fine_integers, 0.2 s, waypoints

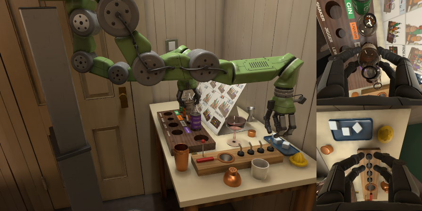R 578 -427 112, 0 0 -100, -39 -92 0, 20, tips 18 -18 147, 18 18 146, -18 18 146, -18 -18 147. L 469 -29 147, 19 8 -98, 84 -54 11, 33, tips 19 24 146, 18 -25 146, -18 -25 146, -18 25 146. Base. Camera -155 -800 529, 46 81 -36, 85 -52 -7
57833,-42671,11230,30749,-6257,-19,2002,1837,-1806,14657,1842,1796,14633,-1842,1787,14640,-1842,-1804,14663,46893,-2884,14687,27224,15021,3199,3317,1921,2406,14582,1842,-2512,14582,-1842,-2498,14571,-1842,2478,14571,0,0,0

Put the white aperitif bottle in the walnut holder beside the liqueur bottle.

57844,-42658,11239,30756,-6156,6,1992,1837,-1834,14602,1842,1822,14642,-1842,1816,14649,-1842,-1851,14653,47012,-2996,14416,27229,15019,3204,1853,1885,971,14125,1842,-273,13803,-1842,-300,13805,-1842,280,13832,-1,-40,0
